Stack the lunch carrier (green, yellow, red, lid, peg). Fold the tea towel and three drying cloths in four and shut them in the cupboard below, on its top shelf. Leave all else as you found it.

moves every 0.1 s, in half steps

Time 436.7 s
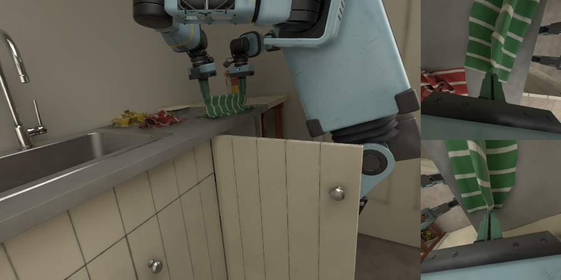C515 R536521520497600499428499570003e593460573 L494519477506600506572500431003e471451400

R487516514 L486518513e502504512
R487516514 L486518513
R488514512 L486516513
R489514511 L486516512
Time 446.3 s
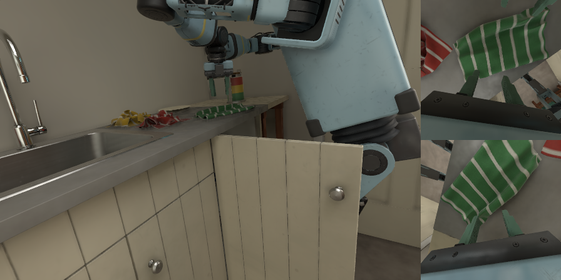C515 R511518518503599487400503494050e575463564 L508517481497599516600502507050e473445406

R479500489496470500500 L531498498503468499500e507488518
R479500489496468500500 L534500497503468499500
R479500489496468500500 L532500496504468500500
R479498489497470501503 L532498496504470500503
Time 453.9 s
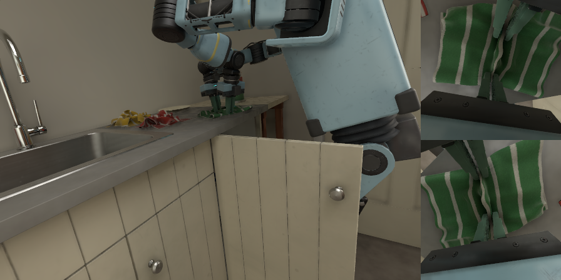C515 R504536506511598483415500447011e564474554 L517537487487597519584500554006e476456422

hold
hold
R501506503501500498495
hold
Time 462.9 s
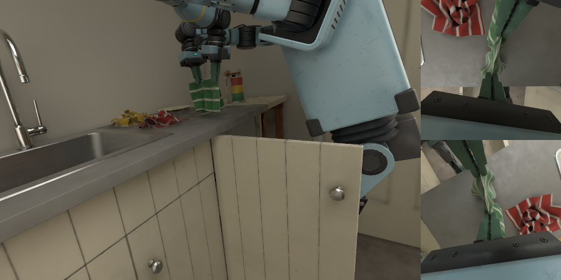C515 R488502490515597483427500432004e548457533 L504503473485597516573500568004e474436398

hold
R500500500499500502500 L501502498497500501500
R501500498496500505500 L501502498494500504500
R501502498491500511500 L501500498488500512500
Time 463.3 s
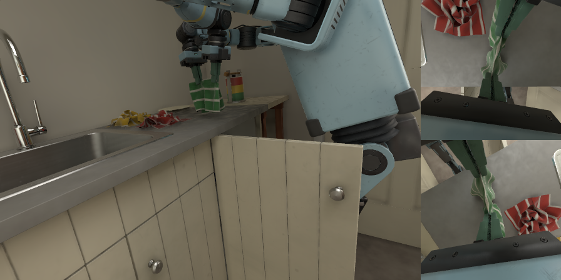C515 R488502490513597481427496432004e549457535 L504503473482598513573504568004e475436399

R499504497484502517500 L499502497483500519500
R499504497480502522500 L499502497482502523500
R499502497478502526500 L500502496479502524500
R500502496476502527500e538526553 L500500496476500525500
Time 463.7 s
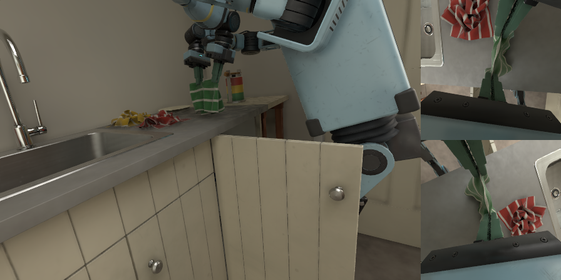C515 R488502489498595469428477435004e555462545 L504503472468595501572523565004e478431410

R500502496476500527500 L498502495476500527500
R500500496476500525500 L498500495476502527500
R500498496478502526500 L500500496476502525500
R500500496478502526500 L500500496478502526500e538484558
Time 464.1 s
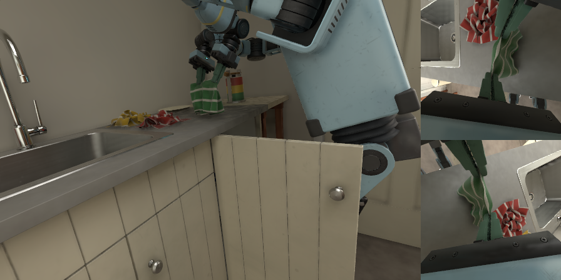C515 R488502488478584451436450443004e563469554 L504504471448584484565551557004e485428424

R500500496476502525500 L500500496478502526500
R501498498479502524500 L500498496479500524500e547480553
R501498498481502520500 L500498496481500520500e551476548
R501498498487500514500 L501498498487500514500
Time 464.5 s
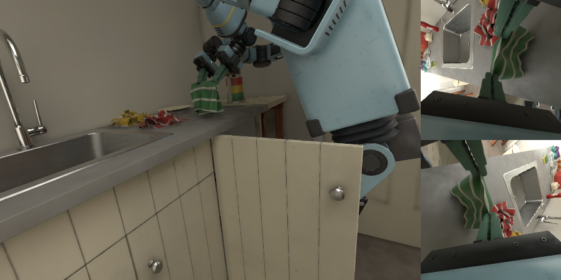C515 R488502488465571439444432452004e571478560 L504503470435571473555569548004e495423435

R500502500492500508500 L501500498492502508500
hold
R498500499499500502500
L500500500
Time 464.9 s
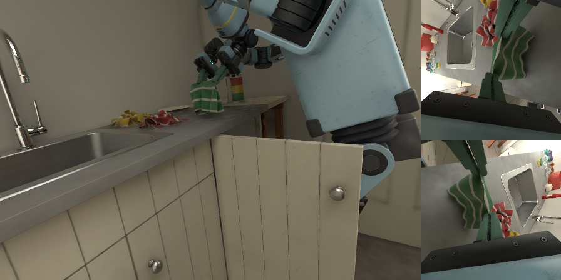C515 R488502487463569438447429454004e573480561 L504503470434569472554571546004e497423437

hold
hold
hold
hold
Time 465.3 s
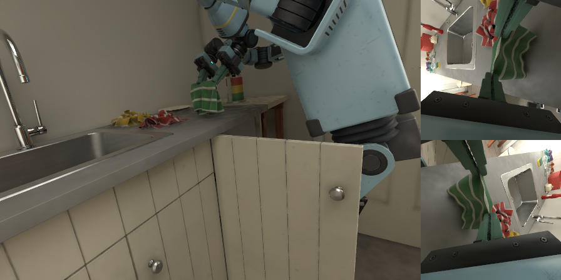C515 R488502488463569438447429454004e573480561 L504503470434569472554571546004e497423437

hold
hold
hold
hold
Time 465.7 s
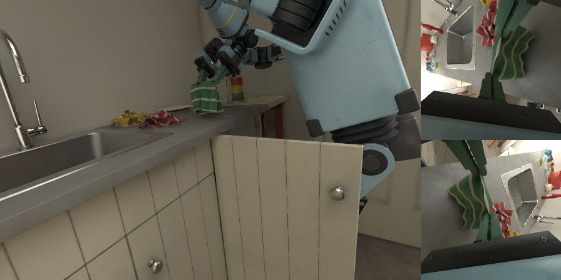C515 R488502488463569438446429454004e573480561 L504503470434569472554571546004e497423437

hold
R502502501 L502500501
R504504502 L503502503
R508506508 L506506507
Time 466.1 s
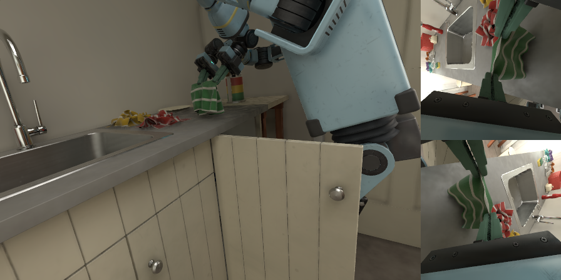C515 R489503488463569438447429454004e573481561 L504504470434569472554571546004e497423437

R511508511500502500500 L509510510
R514510513 L512512512
R514512513 L514512513
R515512515 L516512513500502500500e516504520
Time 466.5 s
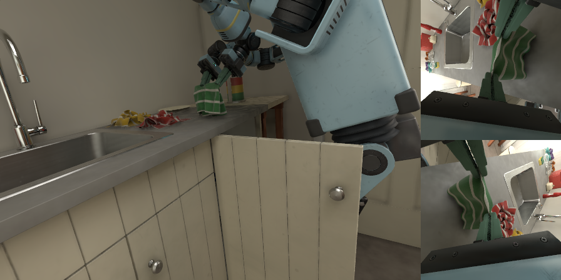C515 R491505490462569438446429454004e577482563 L506506473434569472554571546004e498425441

R515512515 L515512515
R515512515500502500500 L513512514
R515516515501502498500 L513516514500502500500
R515514515 L515514515503502499500
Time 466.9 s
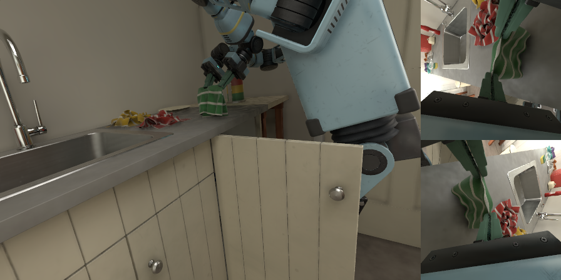C515 R494507494462569439445430454004e581483565 L509509476433569472554571545004e501427445

R517516516502500496500 L517514516
R519516517502500496500 L517516516502500496500
R518516519503502497500e519496512 L518516519502502496500
R518516519503502497500 L518516519503502497500
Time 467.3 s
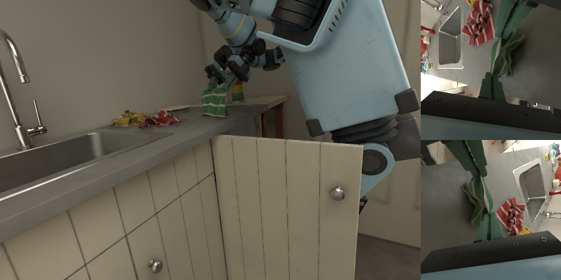C515 R499511498463571441443432454004e585484567 L514513480435571475557568546004e503430448

R518516519503500497500 L517516516503502497500
R519516517503500497500 L517516516503500497500e500520511
R518516519502502494500 L516516518503500497500e501526513
R516516518502502494500 L517516516502502496500e498524510
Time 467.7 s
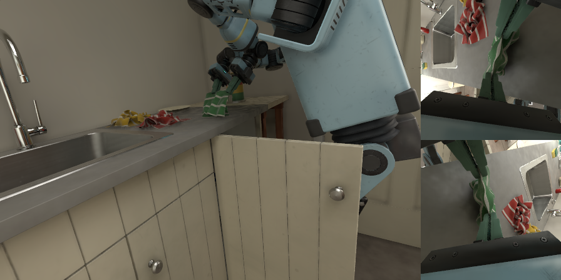C515 R503515502465574442441435453004e589484569 L517516484436573477558566548004e504435451

R514512513 L515512515502502496500e499520508
R511510509 L509510508e498516506
R507504505501500498500 L505504504
hold
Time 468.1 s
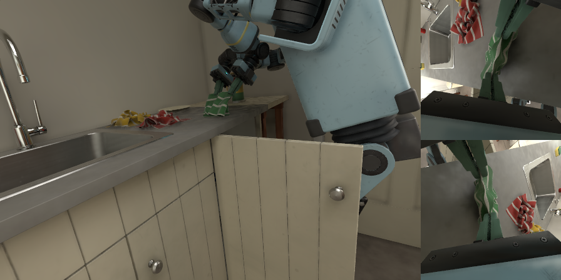C515 R505516504466575443440436452004e592484570 L519518486437574478560565548004e504438453

hold
L500502500
hold
R499500502
R501500503 L502500501501500498500
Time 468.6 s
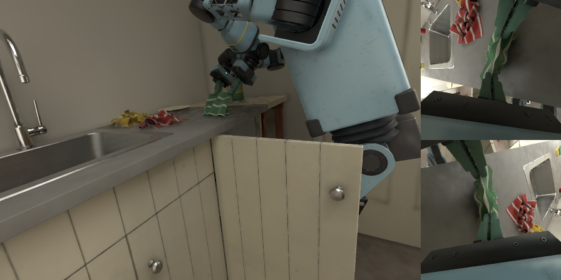C515 R505516504466575443440436452004e591484570 L519518486437574477560565548004e504438453

R505500504502500501500 L505500504
R509502508503502497500 L509502510503500497500
R515504515504502495500 L513502514504502495500e493518501
R517504520504502495500 L516504518504502495500e492526503
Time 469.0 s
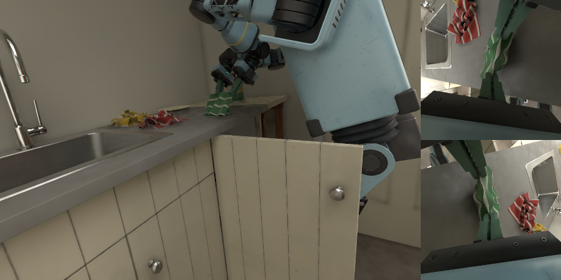C515 R507517506467576445438438451004e593483571 L521518488439577479562562549004e504440453

R519504521505502493500 L516504518504502495500e498522506
R522504520505502493500 L520504519505502493500e503516508
R522504520505502493500 L520504519505504493500
R519504521505502493500 L519504521505504493500
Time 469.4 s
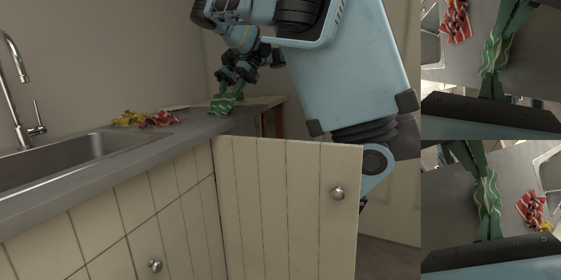C515 R511518510469580448435443450004e597482573 L525519492442580483565558550004e504444455

R519506521505502493500 L517506520505502493500e501522507
R518510519505502493500 L516510518505502493500e496530505
R517512516505500493500 L515514515505502493500e498528506
R517514516505500493500 L515516515505500493500e498520504
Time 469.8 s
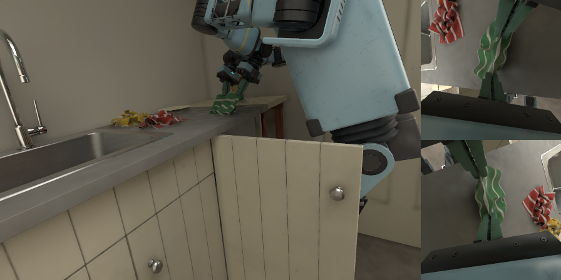C515 R515520514473583452432448449004e599481574 L529521496446583487569552551004e503449456

R517516516503502493500 L515516515505500493500e502516505
R515514515505502493500 L515514515505502493500
R515516515505500493500 L515516515505502493500
R515516515505500493500 L515516515505502493500
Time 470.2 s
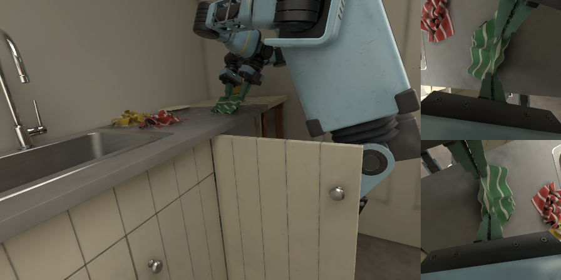C515 R518523518476586455429453448004e601481574 L532524499450586490571547552004e504452457

R516518518505502493500 L515518515505502493500e498528504
R516518518505502493500 L515518515505500493500
R515518515506500492500 L513518514505500493500
R513518514506500492500 L513518514506500492500
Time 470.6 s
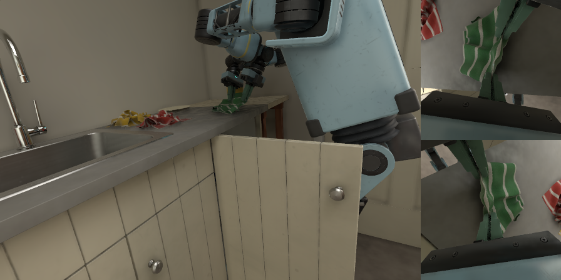C515 R522527521480588458426458447004e603481575 L535528502454588493573542553004e504457458

R513518514505500493500 L515520515506500492500e501528503
R513518514505500493500 L513518514505500493500e500528500
R512516512505500493500 L512514514505500493500
R509510508 L508510508
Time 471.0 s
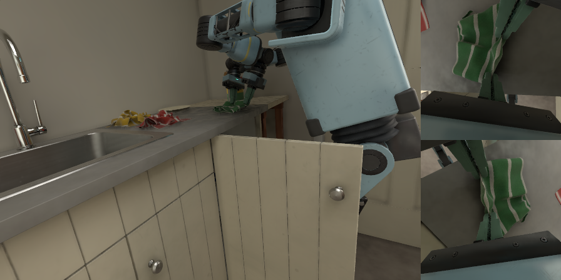C515 R525531524485591462424465445004e604481575 L539532506459591497576535555004e505461458

R505506504502500496500 L505506504
L501502503503500499500
hold
hold
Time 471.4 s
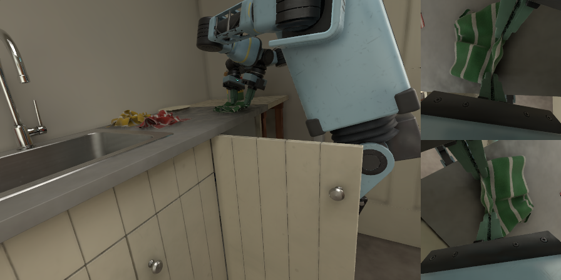C515 R525531525487592462423466445004e604481575 L539533506460592499576534556004e504462458

hold
R502500501 L502500501
R501500503500500500506 L502500501500500500510
R501500503 L502500501500500500506
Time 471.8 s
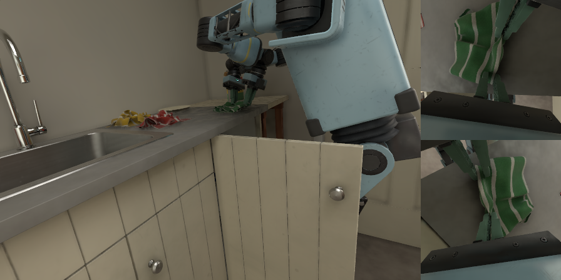C515 R525531525487592462423466445009e604481575 L539533507460592499576534556014e505462458

R502500501501500498514 L502500501501500498506
R504500502 L504500502
R504500502503500497510 L503500503502500496517
R507500505503500497500 L507500505502500494500
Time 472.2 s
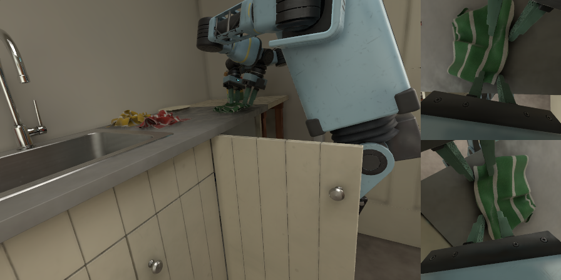C515 R526531526488592464423469445029e604481575 L540533507462593499577532556029e504462458

R507498505504500495500 L507498505504500495500
R511496509507500490500 L512496507508500492500
R515494511508500486500 L515494511509500489500
R514492513511500485500 L515492511509500484500
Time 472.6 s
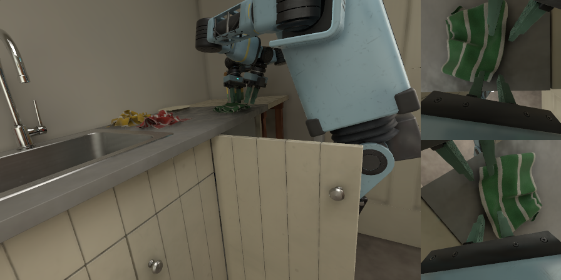C515 R529530528496595469421478443029e603479575 L543532509469595505578523557029e503463457

R512488514510498487500 L516488509511500485500
R506480511509500489500e480476500 L513480501510500487500
R498472510509500489500 L509474495507500488500
R492468509508500491500 L507468490507500490500
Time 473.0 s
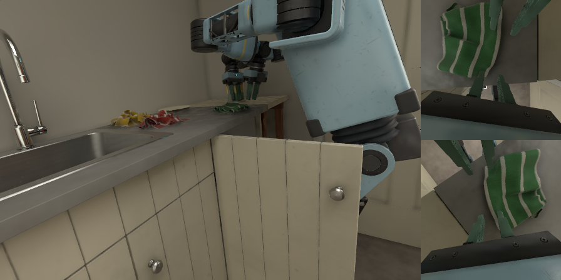C515 R530526530504597476419489442029e599475575 L545527509478597511580511559029e499463454

R487466510508500492500 L505466487506500492500
R487466510506500492500 L504466484504500491500e482482481
R488466508506500492500 L504466486504500491500
R488468508508500492500 L503468488504500491500
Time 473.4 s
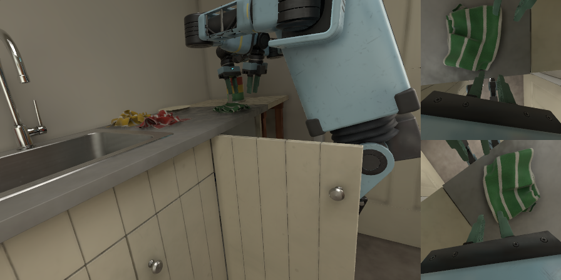C515 R527519532509598480419495442029e593470573 L546520506484598514581504559029e495460450

R489474506507500494500 L503474488503500493500
R491480505503500497500 L501480492
R497488503501500498500 L502490496501500498500
R499498502501500498500
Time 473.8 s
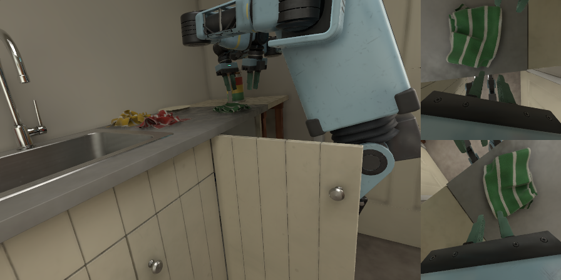C515 R525514533512598483419500442029e590467572 L547516504488598516581500559029e493459448

hold
R500500500
hold
hold
L497502497
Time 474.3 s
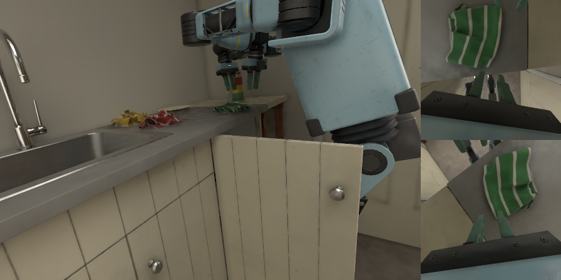C515 R525514533513598483419500442029e589467572 L547516504488598516581500559029e493459448

L492502494500500500505
L482506490499500497500
L472510484497500497512
L466512479496498498500
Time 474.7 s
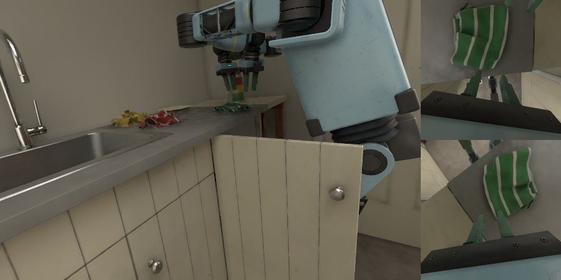C515 R525514533512598483419500442029e589467572 L542518502489598515581500559041e489460444

L464514478496498498505
L464514478497498497500
L462514477497498497506
L464516478496500498500
